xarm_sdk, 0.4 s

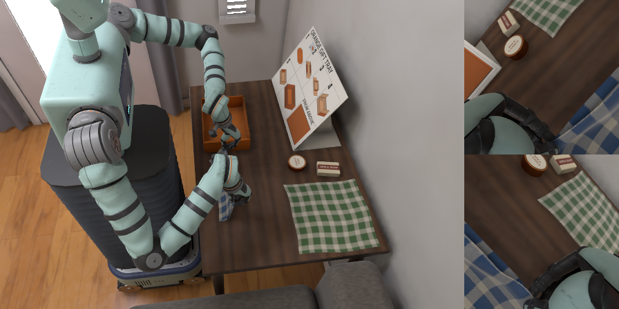R 358 -214 100, -37 0 -93, 93 0 -37, 0, tips 15 34 104, 19 47 105, 4 46 105. L 357 8 101, -37 0 -93, -93 -1 37, 0, tips 15 -36 103, 18 -48 105, 4 -44 103. Base. Camera 297 -761 1063, 6 60 -79, 99 -12 -1
right.set_servo_cartesian([358.2, -213.8, 99.8, -158.2, 0.0, 90.2])
right.set_gripper_position(0)
right.move_thumb(14.6, 34.3, 103.7)
right.move_index(19.0, 47.1, 105.4)
right.move_middle(3.7, 46.4, 104.5)
left.set_servo_cartesian([357.0, 8.1, 100.6, 158.4, 0.3, -89.7])
left.set_gripper_position(0)
left.move_thumb(15.1, -35.9, 103.0)
left.move_index(18.0, -48.0, 105.0)
left.move_middle(4.1, -44.2, 103.3)
base.move(0.0, 0.0, 0.0)

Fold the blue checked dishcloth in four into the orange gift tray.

right.set_servo_cartesian([396.6, -214.0, 79.0, -156.9, 0.0, 90.3])
right.move_thumb(17.3, 62.4, 88.3)
right.move_index(15.7, 26.2, 94.5)
right.move_middle(4.1, 36.4, 99.4)
left.set_servo_cartesian([395.3, 8.2, 79.5, 157.0, 0.3, -89.7])
left.move_thumb(17.1, -62.0, 88.1)
left.move_index(16.0, -28.7, 95.6)
left.move_middle(4.2, -37.7, 99.5)
